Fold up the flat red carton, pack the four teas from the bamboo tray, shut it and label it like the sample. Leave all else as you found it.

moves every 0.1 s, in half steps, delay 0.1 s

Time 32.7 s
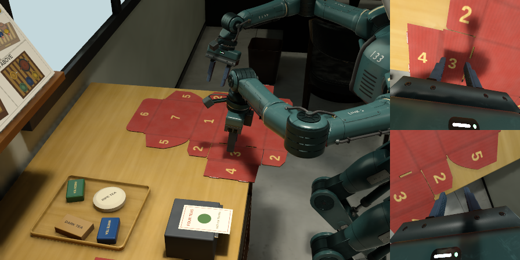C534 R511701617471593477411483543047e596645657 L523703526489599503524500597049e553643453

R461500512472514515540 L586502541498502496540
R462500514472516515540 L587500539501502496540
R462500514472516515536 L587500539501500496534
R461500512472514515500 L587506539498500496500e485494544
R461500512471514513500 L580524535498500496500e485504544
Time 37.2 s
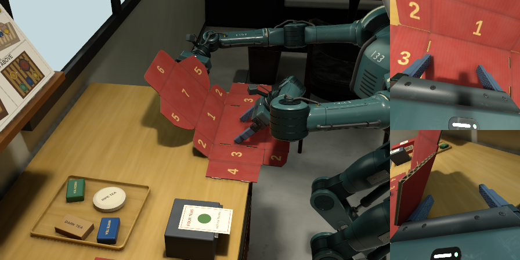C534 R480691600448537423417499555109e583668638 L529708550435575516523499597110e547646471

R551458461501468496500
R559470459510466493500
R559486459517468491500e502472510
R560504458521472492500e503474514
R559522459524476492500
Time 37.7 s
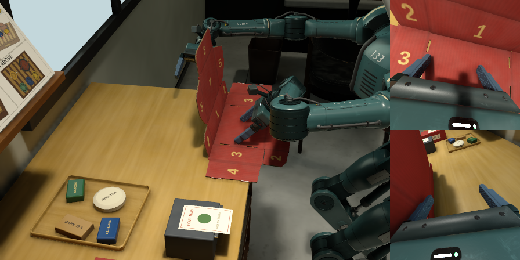C534 R493683591472544415405499531109e583661641 L529707550435574516523499597110e547646471

R552534466528486491500
R542540471534496491500
R533540474538500492500
R528540474538500492500
R529540472538500492500
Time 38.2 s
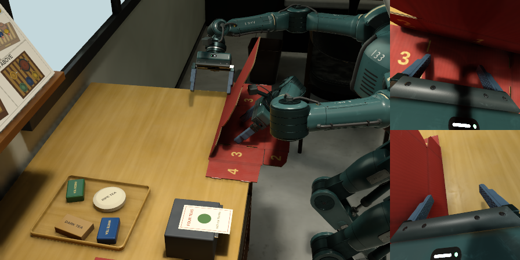C534 R507691581486571431402500520109e585656644 L529707550435574516523499597110e547646471

R533536474538500492500
R535538481535500492500
R535546484532500492500
R525540485520500494500
R515534490
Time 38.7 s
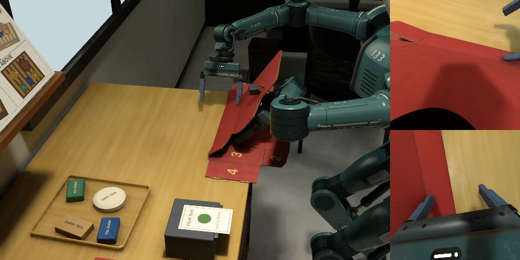C534 R514697577490590457402499520107e583647641 L529707550435574517525499597110e547645471

R503518494486500500500
R492502500470500505500
R480492506465500508500
R473486510466500509500
R466488515465500511500
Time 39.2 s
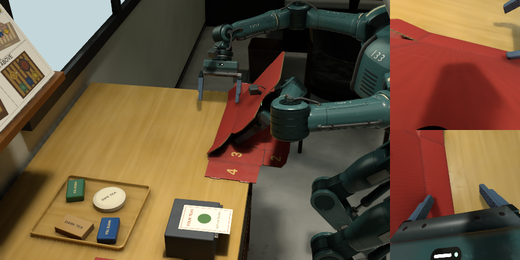C534 R512696578489580441402502520110e584652644 L529707550435574517525499597110e547646470

R462492519463502509500
R461496526463502509500
R460500533463500509500
R460506536465500508500
R463508536468502508460
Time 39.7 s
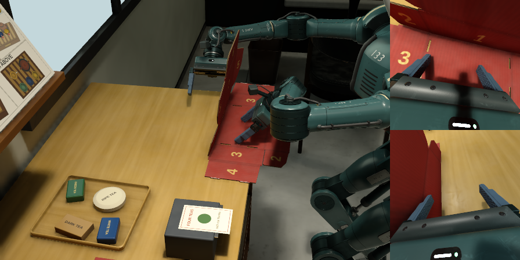C534 R503694584484555418402501520110e586662643 L529707550436575517525499597110e547645470

R476506549476512508460
R486504564486522506460
R494508572492526503500
R499512571493528502500
R503520566493528502500
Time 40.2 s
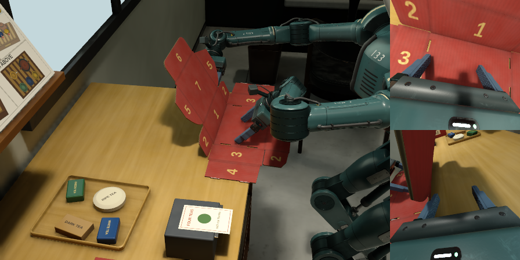C534 R499696600468540414406500535073e590669646 L529708550436575517525499597110e547645470

R506522561493524502500e548514540
R504518537496514502500
hold
hold
hold
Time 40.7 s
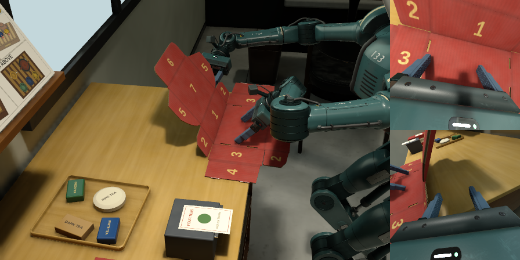C534 R500699610455536418412500548064e599672654 L529708550436575517525499597110e547646470

R499502501
hold
hold
R497504500
hold
R497504500
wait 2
R523502500499494499508
R547502495499484499500 L501524496
R558504486500478500500
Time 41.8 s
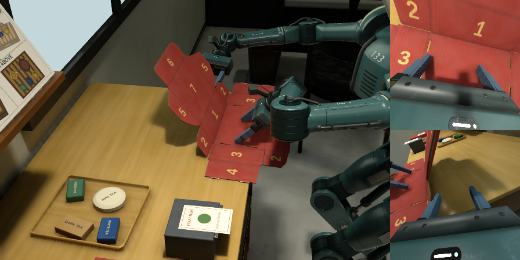C534 R503699610458536417411500545071e600672655 L529708550436575517525499597110e547646470

R559504473500474500500
R550502462494474500500
R539496454490474502500
R524496446486472503500
R511494442483472503500
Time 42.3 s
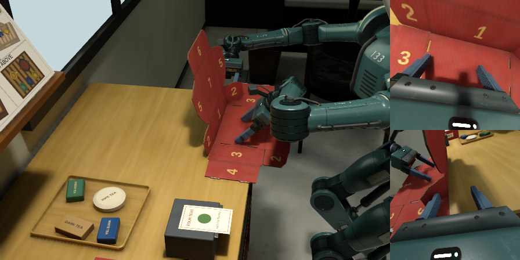C534 R517698601478531407403500523072e604674657 L529708550436575517525499597110e547646470

R496492441484476502500
R487492444486482500487
R492496459492490500500
R501502476497498500476
R505504483
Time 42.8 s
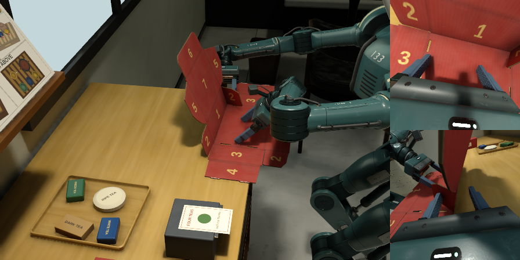C534 R517696588494520402400500506064e594678647 L529708550436575517525499597110e547646470

R505502486499500499482
R504502487
R504502490500500500490
R504502490500500500488
R503504491500500500490
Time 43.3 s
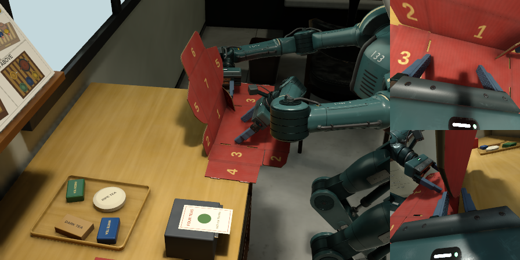C534 R518696584494519402400500506030e595679647 L529708550436575517525499597110e547646470

R501504493500500500490
R501502496500500500490
hold
R497502500500500500527
R494502506
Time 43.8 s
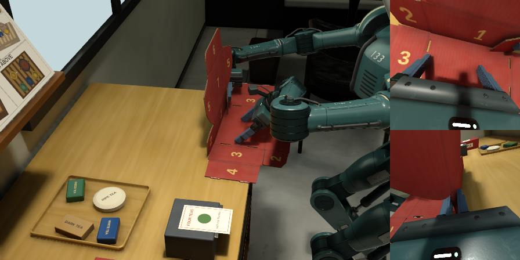C534 R519696583494519402400500506011e596679648 L529708550436575517525499597110e547646470

R492502511500500500540
R488502519500500500540
R485502524501500499540
R489504531504500498532
R498506534506502500500 L501522496
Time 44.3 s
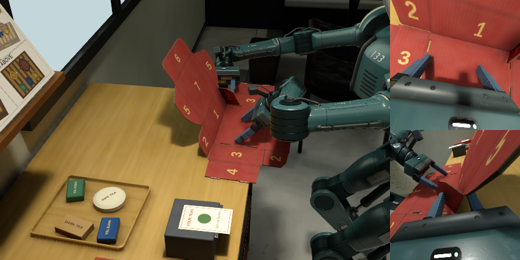C534 R517696587494520402400500506054e595678647 L529708550436575517525499597110e547646470

R502506541508510500500e526486531 L501512496
R511506544511518497460 L501502496497500492460
R539502532511518494460 L497496492494498480460
R565498516510516493460 L494494489489498468460
R568494507511520488460 L493492490491500463460
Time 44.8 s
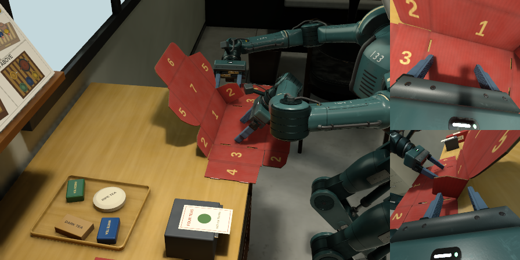C534 R521697596485528405401502516059e604675656 L529707549441579515524500597098e548644469

R557496504515526484460 L491492492492500462466
R548496499518528481460 L490496490492500462500
R548496496518528481467 L490498490492500462500
R546498489517526480500 L491500489491500463500
R542500482517526480500 L491504489491500466500
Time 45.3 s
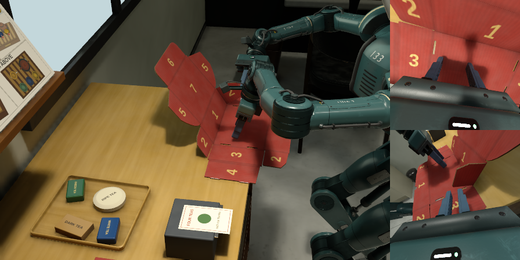C534 R536696597468545417409511540014e624666669 L526706547472596508524499597055e548642468

R539500474518528481500 L494512494494500477500
R535500467518528481500 L499520499
R529500461517528480500 L501522499
R526502458517528480500 L499520499
R525504457517528480500 L500514500
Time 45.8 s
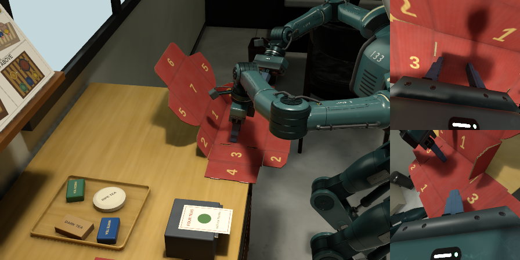C534 R547696588458566438428518567000e627657672 L525709546488599503524500597055e547644471

R520506459517528480500
R519506460519530480500e433484477
R520506461519530480500e424482466 Le500498503
R522504460518530481500e420482459
R523504461518530481500
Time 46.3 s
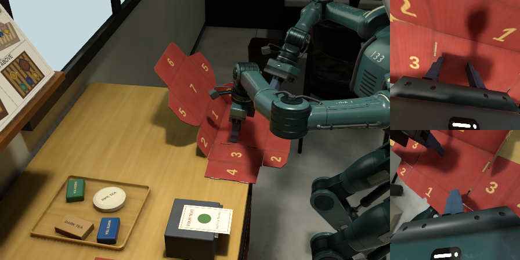C534 R553697577458582462452515586000e611653666 L525709546488599503524500597055e547644471

R525506463518528481500
R529506464518528481500
R532506467519530480500
R536506468517528480500
R547510465514524483500
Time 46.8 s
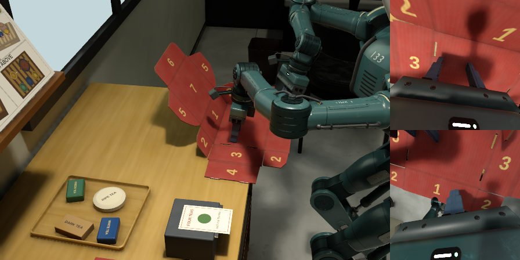C534 R562699567467593488479505598000e590648650 L525709546488599503524500597055e547644471

R557520461511518488500
R559548465
R546572475
R518574490497502511500e491538480
R493564499496502524500
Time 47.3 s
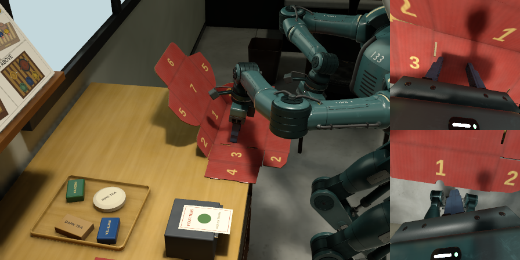C534 R575710558471596497490500599000e578652634 L525709546488599503524500597055e547644471

R477552506496502530500
R466546509496502530500
R456538511496502530500
R454530511498502528500
R469516506499502518500
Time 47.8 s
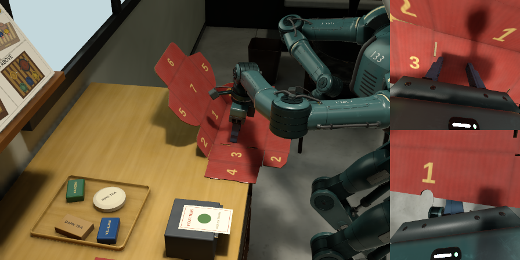C534 R567723560446584496492500600000e579661634 L525709546488599503524500597055e547643471

hold
R496500502
hold
R500496500 L500516500
R508474494 L499520499
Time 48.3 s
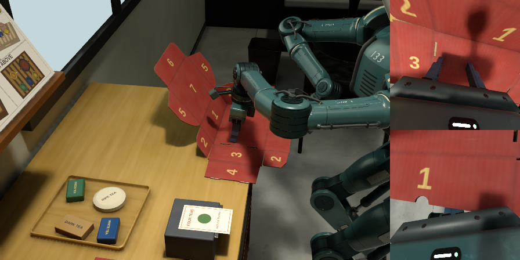C534 R564724561441581496493500600000e580663634 L525709546488599503524500597055e547643471

R517450488e488472486 L499522499
R515438490500500494500 L499524499
R508436494501498490500
R497440500503488486500
R489442503502478483500
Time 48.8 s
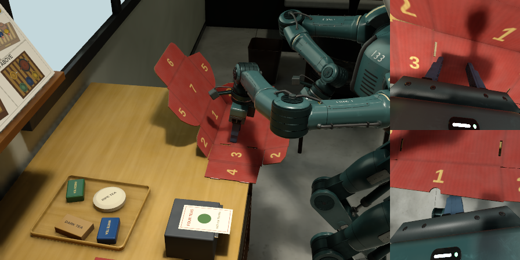C534 R568711559445584495491500600000e578656633 L525709546488599503524500597055e547643471

R479446505502472483500
R469450506504470484500
R462458508503468489500
R458464509503466491500
R454472511503466491500
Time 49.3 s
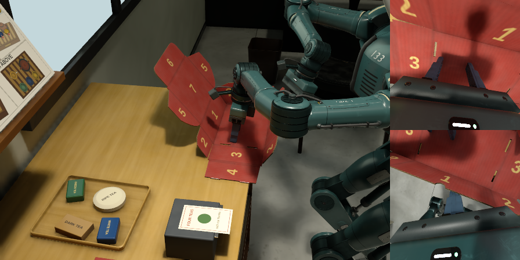C534 R562698560460590485464500593000e584645643 L525709546488599503524500597055e547643471

R451480511503468494500
R448490511501468496500
R447500512504466496500
R445512514506466494500
R447522512506468497500
